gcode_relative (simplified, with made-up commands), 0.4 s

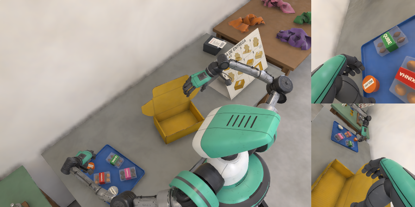R 405 -222 317, 24 4 -97, 34 93 12, 73, tips 15 2 124, 21 91 125, 4 91 126, -13 91 122, -27 93 108. L 625 382 56, 8 4 -100, -44 90 0, 68, tips 15 -5 125, 21 -89 125, 4 -88 125, -12 -89 122, -27 -90 109. Base. Camera -154 502 1378, 48 -39 -78, -70 -71 -7

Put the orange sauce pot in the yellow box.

T2 G91 G1 X0.6 Y-0.6 Z-18.6 A0.0 B0.0 C0.0 S68.2
